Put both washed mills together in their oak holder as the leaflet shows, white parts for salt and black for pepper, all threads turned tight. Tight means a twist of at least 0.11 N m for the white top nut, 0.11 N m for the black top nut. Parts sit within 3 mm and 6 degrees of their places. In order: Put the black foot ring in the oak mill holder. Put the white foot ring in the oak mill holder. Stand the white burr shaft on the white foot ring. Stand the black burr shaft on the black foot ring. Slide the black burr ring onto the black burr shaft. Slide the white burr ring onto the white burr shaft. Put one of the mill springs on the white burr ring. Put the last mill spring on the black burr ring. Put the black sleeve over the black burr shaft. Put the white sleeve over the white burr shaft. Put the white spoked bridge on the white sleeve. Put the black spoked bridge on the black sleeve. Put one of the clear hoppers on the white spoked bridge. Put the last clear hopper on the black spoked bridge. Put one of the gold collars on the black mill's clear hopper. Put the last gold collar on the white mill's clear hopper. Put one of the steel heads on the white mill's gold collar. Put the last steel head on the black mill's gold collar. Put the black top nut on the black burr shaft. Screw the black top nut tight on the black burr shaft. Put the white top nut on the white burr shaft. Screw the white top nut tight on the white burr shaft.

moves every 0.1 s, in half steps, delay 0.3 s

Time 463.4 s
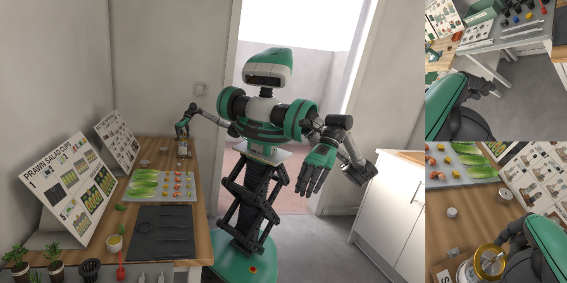C519 R461618601512598488430500429033t515513625i515579626m506543569r490541561l479540556e547600620 L581581408500600501568499573096t515512623i521394624m504394625r487393622l472396602e656585455

R500498500t500499500i500499500
Ri500501500
Rt500498500i500502500
R500496500t500498500i500503500
R499492502t500497500i500503500
R495484506t500494500i500507500m500500502r500500502l500500501
R486474509500502500500m500500504l500499502
R464466511500506500500r500499503l500499503
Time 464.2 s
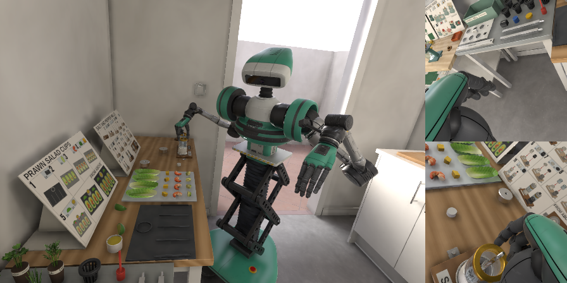C519 R461617601512599488430500429037t515511625i515581626m506543569r490541561l479540556e547599620 L581581408500600501568499573096t515512623i521394624m504394625r487393622l472396602e656585455

R440462507500512500500m500500503r500500502
R422474484502520501500r500500502
R414488455503526502500r500500502l501500501
R418504433503530502500
R427516420502530504500
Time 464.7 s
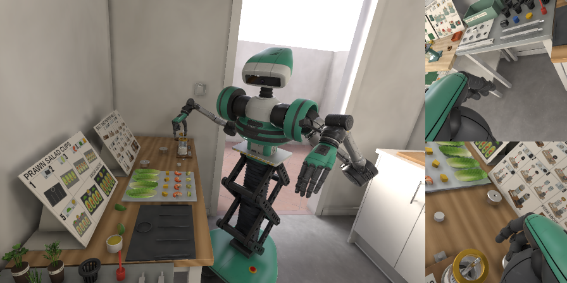C519 R454610603512599487426500432046t515505625i515588626m506543573r490540564l478539558e539598625 L582581408500600501568499573096t515512623i521394624m504394625r487393622l472396602e656585455

R435526413502530504500
R439530411502532504500
R445536411502532504500
R447540410502530504500
R450544410503530502500
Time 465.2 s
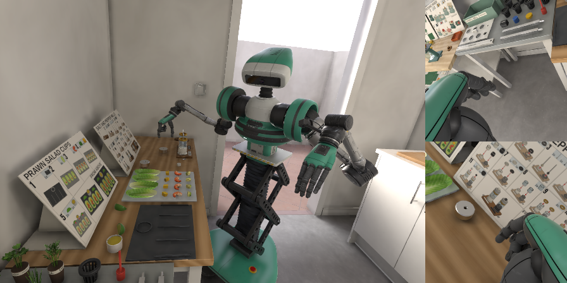C519 R431613583507599488410501456046t515505625i515588626m506543574r490540566l479539559e520599624 L581581408500600501568499573096t515512623i521394624m504394625r487393622l472396602e656585455

R455550411503530502500
R459556414500526503500e448514463
R463558422500522503500
R475554444502514501500
R487544465502506501500
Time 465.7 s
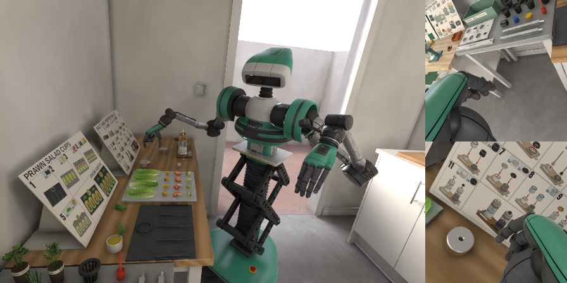C519 R418625561503599489402501482046t515505625i515588626m506543574r490540566l479539559e505602616 L581581408500600501568499573096t515512623i521394624m504394625r487393622l472396602e656585455

R496526482499502502500
hold
hold
hold
R501514498
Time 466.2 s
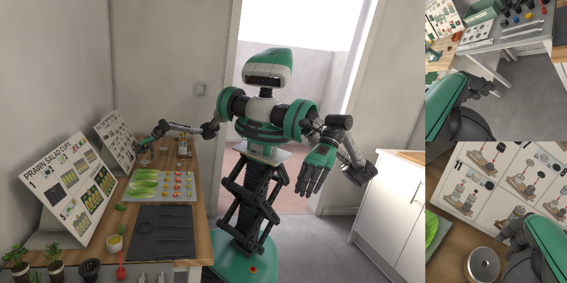C519 R413636550501599490400500491046t515505625i515588626m506543574r490540566l479539559e501605611 L581581408500600501568499573096t515512623i521394624m504394625r487393622l472396602e656585455

R500526497
R500530497
R501526498
R500516500
hold
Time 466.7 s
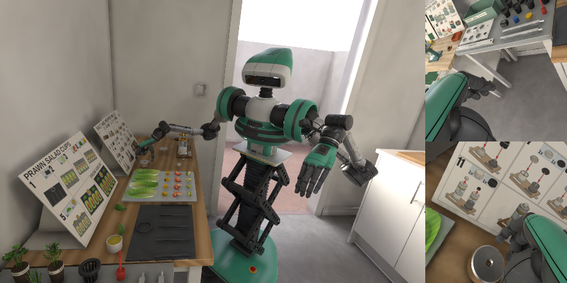C519 R413639550501599489400500491046t515505625i515588626m506543574r490540566l479539559e502606610 L581581408500600501568499573096t515512623i521394624m504394625r487393622l472396602e656585455

hold
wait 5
Rt500504500i500496500
Rt500510500i500490500
Rt500511500i500490500
Rt500501500i500499500
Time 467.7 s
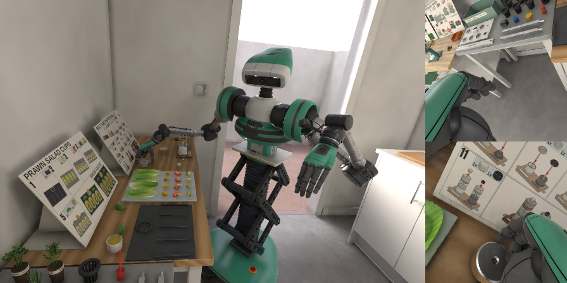C519 R413642550501599489400500491045t515505625i515587626m506543574r490540566l479539559e503606610 L581581408500600501568499573096t515512623i521394624m504394625r487393622l472396602e656585455

Rt500505499i500495499m500500499r500500498l500500499
Rt501509499i501491499m500500497r500500497l500500497
R499494502l501500497
R500484507t501511499i501489499m500500497r500500497
R503470520500498500500t500511499m500500497r500500497l501501498
R511462538500494500500m500500497l500500498
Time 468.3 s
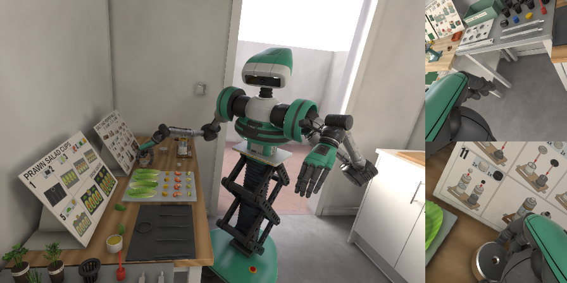C519 R413642550501599489400500491034t515513624i515579625m506543572r490540564l479539557e503606610 L581581408500600501568499573096t515512623i521394624m504394625r487393622l472396602e656585455

R523452555500486500500m500500497r500500497l500500498
R538442566500474500500m500500497l500500498
R547434571500466500500m500500497r500501497l500501498
R551434571500464500500
R554436568500464500500m500501498l500501498
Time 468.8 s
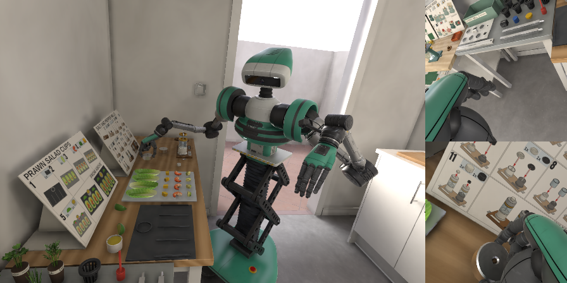C519 R416633559502599489401500483033t515513624i516579625m506543567r490540560l479539554e506603615 L581581408500600501568499573096t515512623i521394624m504394625r487393622l472396602e656585455

R557438568501464498500
R559438567501464498500t501511499m500501498r500501499l500501499
R561440566501464498500
R562442567501464498500
R565444567500464497500r500501499
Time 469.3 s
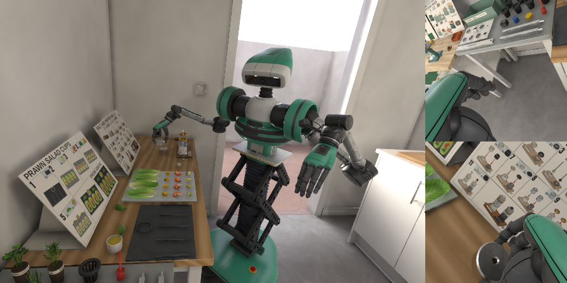C519 R432614579505599491414499450034t515513624i516579625m506544564r490541557l478541551e522595628 L581581408500600501568499573096t515512623i521394624m504394625r487393622l472396602e656585455

R566450565500468497500
R565458564500472497500
R555476554500480497500
R537500538500490497500
R520512520500496497500
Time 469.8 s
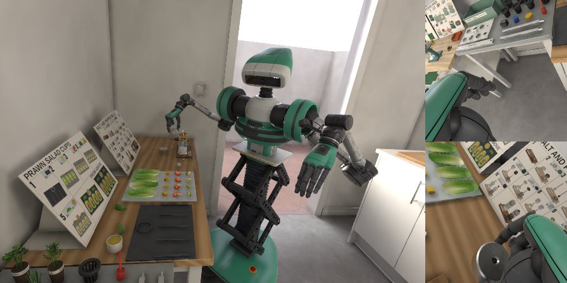C519 R449600596507600493432500426034t515513624i516579625m506544563r490542556l478541551e532592630 L581581408500600501568499573096t515512623i521394624m504394625r487393622l472396602e656585455

R508508509
hold
hold
hold
R515500496
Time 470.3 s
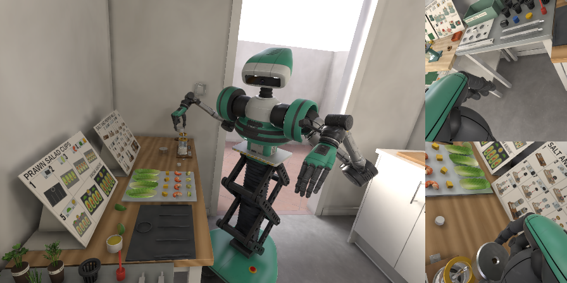C519 R454601602508599493436500423034t515513624i516579625m506544563r490542556l478541551e537593629 L581581408500600501568499573096t515512623i521394624m504394625r487393622l472396602e656585455

R529502494
R535504494
R529506494
R517508498
R506514499
R500524500
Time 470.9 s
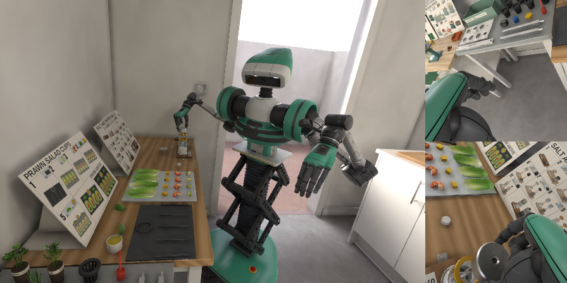C519 R460601601508599493436500423034t515513624i516579625m506544563r490542556l478541551e543594627 L581581408500600501568499573096t515512623i521394624m504394625r487393622l472396602e656585455

R499532502
R500528500
R500522500
R500520500
R500518500
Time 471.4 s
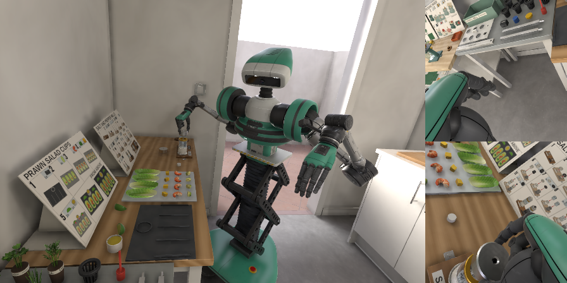C519 R461608601509599493436500423034t515513624i516579625m506544563r490542556l478541551e546596625 L581581408500600501568499573096t515512623i521394624m504394625r487393622l472396602e656585455

R500516500
R500514500
R500508500
hold
hold
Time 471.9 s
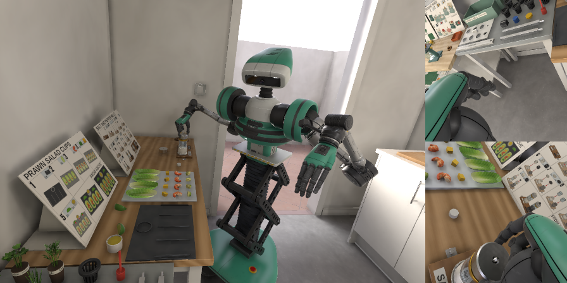C519 R461613601509599493436500423034t515513624i516579625m506544563r490542556l478541551e547597623 L581581408500600501568499573096t515512623i521394624m504394625r487393622l472396602e656585455

Rt500505500i500495500
Rt500499500i500499500
R500500500i500501500
R500498500t500498500i500502500
R500496500t500498500i500502500
R500490500t500497500i500503500
R497472500t500494500i500507500m500499504r500500503l500499501
R490456503500502500500m500500506r500499504l501498505
R467452508500512500500m500500506r500497505
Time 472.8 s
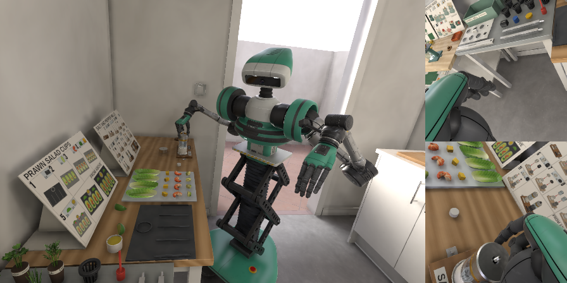C519 R462613601508599493436500423038t515510624i515582626m506544563r490542556l478541551e547597623 L581581408500600501568499573096t515512623i521394624m504394625r487393622l472396602e656585455

R442460511500524500500t500499500m500500506r500499506l500499503
R421484515500532500500m500500505l500500502
R412512517500536500500m500500504r500501503l500500502
R414536518500538500500r500500502
R425554516500540503500l500500502
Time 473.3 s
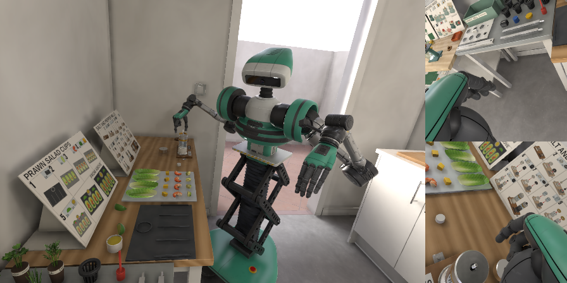C519 R453603602507599492427500431046t515505624i515588626m506544571r490540563l478539556e536594629 L582581408500600501568499573096t515512623i521394624m504394625r487393622l472396602e656585455

R438570513500540503500m500500501e494514488
R450582510502540501500
R465590506502538501500l501500501
R478592503500536503500
R489580502500524503500
